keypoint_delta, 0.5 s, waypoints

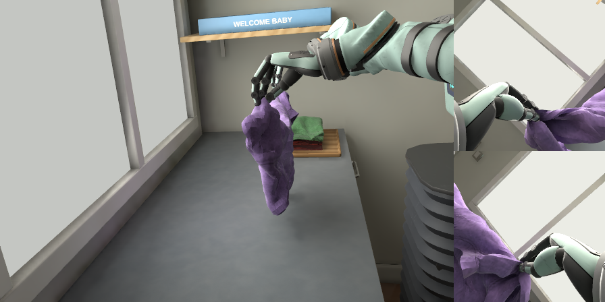R 113 190 1007, -47 88 -2, -88 -47 -3, 0, tips 13 33 105, 19 43 106, 5 43 105. L 49 146 685, -57 80 18, 76 60 -25, 0, tips 12 -33 106, 19 -43 106, 4 -43 107. Base. Camera 1290, -3 32 95, 100 9 0

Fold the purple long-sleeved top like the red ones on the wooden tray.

R534440538466483506469477507t502526487i497482491m499492495 L516497515495494510496492511t504468485i496520490m500512493
